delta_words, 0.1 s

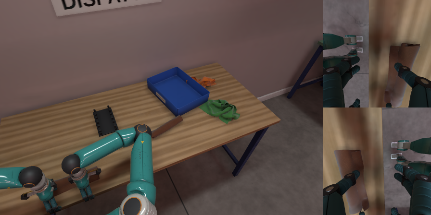R -330 920 366, -1 100 3, 39 3 -92, 79, tips 0 -48 145, 12 47 147, -12 47 147. L -462 919 316, -2 100 3, -39 -3 92, 79, tips 0 48 145, 12 -47 147, -12 -47 147. Base. Camera 977, 1 72 69, 100 -1 0

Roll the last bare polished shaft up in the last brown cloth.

R left 7 up 10 away 9 tipaway 2 tipleft 1 open 1t500499500i500500500m500501500 L left 2 up 10 away 10 tipaway 2 tipleft 1 open 1t500501500i500499500m500499500 B500500500
